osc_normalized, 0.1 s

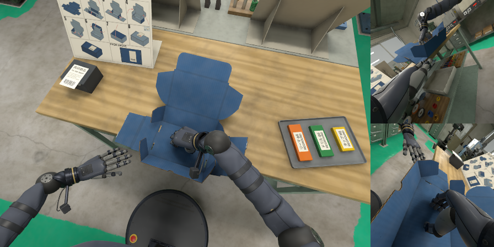R 416 2 867, 0 1 -100, 22 98 1, 42, tips 15 18 124, 21 75 125, 4 75 125, -12 76 122, -28 78 109. L 269 255 791, 31 -36 -88, -57 67 -47, 28, tips 56 -104 74, 27 -144 97, 4 -150 106, -17 -145 97, -40 -122 86. Base. Camera 254 -60 1527, 37 11 -92, 28 -96 -1

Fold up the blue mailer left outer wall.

[0.000, 0.000, 0.000, 0.000, 0.000, 0.000, 0.21, 0.000, 0.000, 0.000, 0.000, 0.000, 0.000, 0.000, 0.000, 0.000, 0.000, 0.000, 0.000, 0.000, 0.000, 0.000, 0.038, -0.013, -0.037, -0.001, -0.001, 0.012, 0.42, 0.000, 0.000, 0.000, 0.000, 0.000, 0.000, 0.000, 0.000, 0.000, 0.000, 0.000, 0.000, 0.000, 0.000, 0.000, 0.000, 0.000, 0.000]
